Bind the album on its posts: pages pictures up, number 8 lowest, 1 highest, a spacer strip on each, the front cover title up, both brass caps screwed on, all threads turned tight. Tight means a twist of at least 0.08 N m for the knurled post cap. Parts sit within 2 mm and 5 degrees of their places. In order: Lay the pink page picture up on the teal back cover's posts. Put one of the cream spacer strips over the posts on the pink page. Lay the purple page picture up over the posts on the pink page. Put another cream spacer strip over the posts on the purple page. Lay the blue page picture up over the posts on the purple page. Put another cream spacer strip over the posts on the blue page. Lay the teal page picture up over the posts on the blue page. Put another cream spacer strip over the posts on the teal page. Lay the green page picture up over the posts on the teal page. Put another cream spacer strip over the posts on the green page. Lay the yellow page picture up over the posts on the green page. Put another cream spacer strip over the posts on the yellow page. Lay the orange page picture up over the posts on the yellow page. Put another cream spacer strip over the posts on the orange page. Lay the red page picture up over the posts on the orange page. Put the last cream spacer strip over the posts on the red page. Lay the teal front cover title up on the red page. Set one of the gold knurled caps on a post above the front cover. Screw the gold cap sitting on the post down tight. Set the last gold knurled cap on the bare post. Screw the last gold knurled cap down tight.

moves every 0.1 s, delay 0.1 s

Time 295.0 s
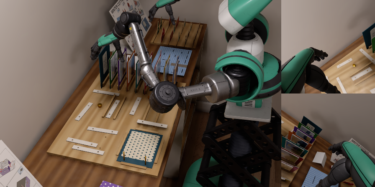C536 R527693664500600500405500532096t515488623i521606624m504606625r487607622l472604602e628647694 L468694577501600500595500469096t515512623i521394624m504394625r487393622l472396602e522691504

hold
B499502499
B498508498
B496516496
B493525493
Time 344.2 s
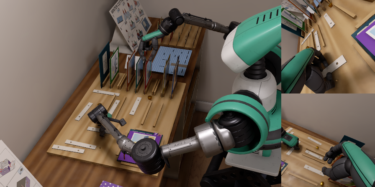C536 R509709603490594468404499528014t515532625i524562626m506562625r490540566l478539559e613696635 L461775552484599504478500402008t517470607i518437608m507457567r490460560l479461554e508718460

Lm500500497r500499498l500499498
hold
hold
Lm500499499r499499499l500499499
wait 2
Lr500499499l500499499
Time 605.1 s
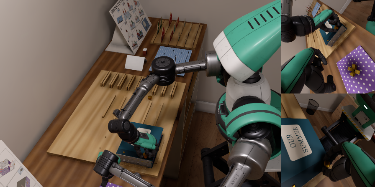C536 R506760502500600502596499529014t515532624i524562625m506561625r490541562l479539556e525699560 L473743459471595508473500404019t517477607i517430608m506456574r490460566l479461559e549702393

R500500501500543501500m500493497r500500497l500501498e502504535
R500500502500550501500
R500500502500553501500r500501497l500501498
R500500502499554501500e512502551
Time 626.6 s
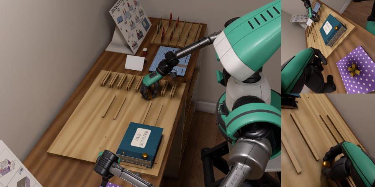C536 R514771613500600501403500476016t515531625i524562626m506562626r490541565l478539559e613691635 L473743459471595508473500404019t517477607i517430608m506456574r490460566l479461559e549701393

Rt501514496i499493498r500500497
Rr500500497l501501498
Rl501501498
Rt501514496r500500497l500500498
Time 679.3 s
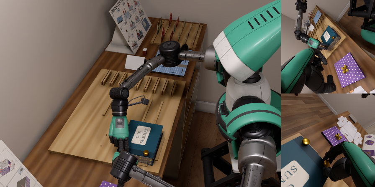C536 R485760512501600501496501400013t513532624i525561625m506561625r490541557l478541552e534702599 L488724440472596509472501404019t517477607i517430608m506456574r490460566l479461559e566693383

R501499499500524500500t507521493r500501499l500501499
R500499499500517500500
Rt510521492m499489495r499501499
hold
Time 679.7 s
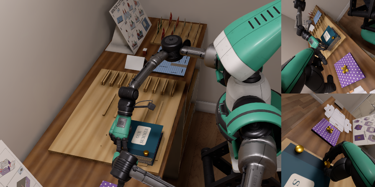C536 R485760512501600501467501405012t510533624i525559625m506562625r490542556l478542551e537698603 L488724440472596509472501404019t517477607i517430608m506456574r490460566l479461559e566693383

Rt512522492r500501500
hold
Rt507511497i498495498m500494498
Rt499500500i500499500m501500500r500499500
Rt500499500i500501500m500501500
Rt500499500i500502500m500502500
Rt501499500i500502500m500502500
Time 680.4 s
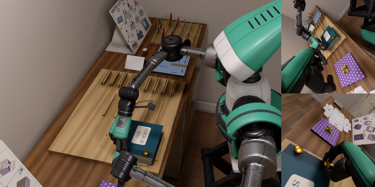C536 R485760512501600500467501406015t509530624i525560625m506562625r490542556l478542551e537698603 L488723440472595509472501404019t517477607i517430608m506456574r490460566l479461559e566693383

Rt501498500i500502500m500503500
Rt503492500i500510500m500508500r500500503l500499503
Rt504493500i499509500r500499504
Rt504495500i499507500r500498507l501498506
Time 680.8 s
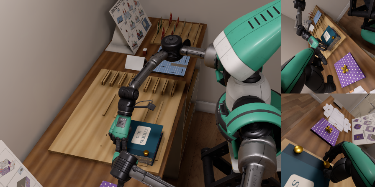C536 R485760512501600501467501406023t510527624i525564625m506567625r490542557l478541551e537697603 L488724440472596509472501404019t517477607i517430608m506456574r490460566l479461559e566693383

Rr500499505l500500504
Rr500500504l500500503
Rr500500502l500500502
Rr500500502
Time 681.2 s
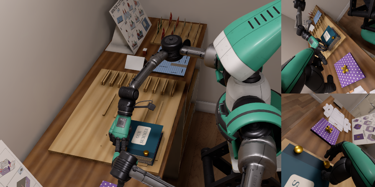C536 R485760512501600501467501406034t514522624i524571625m506571625r490540564l478540557e537697603 L488724440472596509472501404019t517477607i517430608m506456574r490460566l479461559e566693383

Rt501500500
Rl501500501
hold
R500498501
R500495501l500499501
R500489501
R501482501501500500500
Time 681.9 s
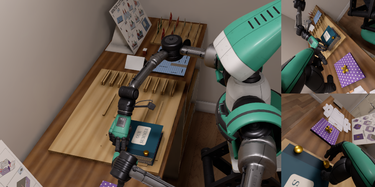C536 R485759512501600501467501406034t515522624i524571625m506571625r490540566l479540559e537697603 L488724440472596509472501404019t517477607i517430608m506456574r490460566l479461559e566693383

R502474504
R504468508e505484509
R507464514e510483515
R509462519e513484517
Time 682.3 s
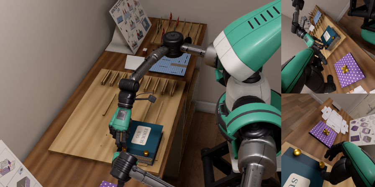C536 R485749513501600501467501406034t515522624i524571625m506571625r490540566l479539560e538693606 L488724440472596509472501404019t517477607i517430608m506456574r490460566l479461559e566693383

R509461522e515486518
R509463522e516486518
R508470518
R506477512
